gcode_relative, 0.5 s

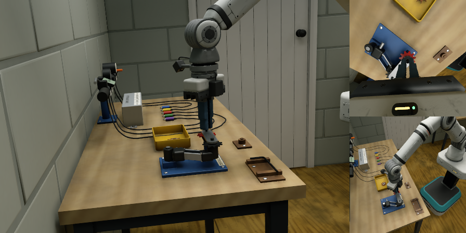R 699 0 92, 1 0 -100, -89 -45 -1, 7. Camera 1099 828 352, -35 -91 -25, -93 37 -7

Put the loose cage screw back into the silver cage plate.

G91 G1 X-0.5 Y0.3 Z-2.7 A0.0 B0.0 C0.0 S0.0
